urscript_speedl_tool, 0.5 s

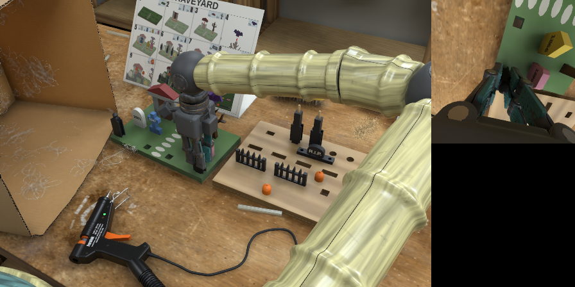R -69 712 770, 0 100 0, 56 0 83, 15. Base. Camera 782, -3 66 75, 100 4 0

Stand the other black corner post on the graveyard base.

speedl(in_tool([0.000, -0.001, 0.003, 0.00, 0.00, 0.00]), a=5)
rq_move(186)
set_base([0.000, 0.000, 0.000])
